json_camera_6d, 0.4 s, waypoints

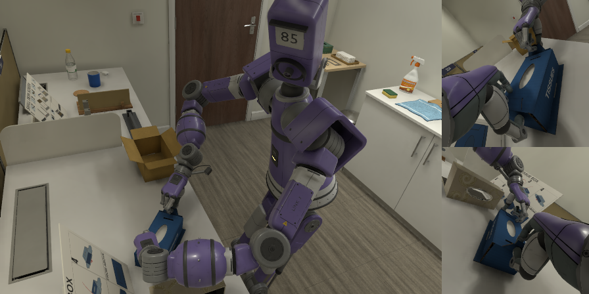R -178 234 1156, -22 94 26, -37 17 -92, 0, tips 17 40 103, 19 54 105, 6 45 63, -10 41 57. L -224 338 1024, -18 63 75, 37 75 -54, 33, tips 16 -14 109, 15 -80 110, 6 -43 74, -10 -40 66. Base. Camera 1769, 8 -82 -57
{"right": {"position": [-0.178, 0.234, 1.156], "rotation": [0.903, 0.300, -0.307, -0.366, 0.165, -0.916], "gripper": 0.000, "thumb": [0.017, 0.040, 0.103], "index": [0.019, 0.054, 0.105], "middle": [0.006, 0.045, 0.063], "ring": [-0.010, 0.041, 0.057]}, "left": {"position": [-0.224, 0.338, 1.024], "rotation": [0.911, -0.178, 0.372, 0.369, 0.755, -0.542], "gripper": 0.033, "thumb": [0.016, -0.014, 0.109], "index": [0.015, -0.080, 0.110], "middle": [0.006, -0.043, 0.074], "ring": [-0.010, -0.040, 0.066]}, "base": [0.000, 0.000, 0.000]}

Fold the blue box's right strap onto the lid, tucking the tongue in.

{"right": {"position": [-0.179, 0.237, 1.158], "rotation": [0.902, 0.302, -0.310, -0.369, 0.165, -0.914], "gripper": 0.000, "thumb": [0.018, 0.038, 0.104], "index": [0.019, 0.054, 0.107], "middle": [0.006, 0.045, 0.065], "ring": [-0.010, 0.043, 0.058]}, "left": {"position": [-0.223, 0.343, 1.029], "rotation": [0.910, -0.185, 0.372, 0.376, 0.745, -0.550], "gripper": 0.018, "thumb": [0.019, -0.017, 0.108], "index": [0.016, -0.074, 0.111], "middle": [0.006, -0.043, 0.075], "ring": [-0.010, -0.041, 0.066]}, "base": [0.000, 0.000, 0.000]}
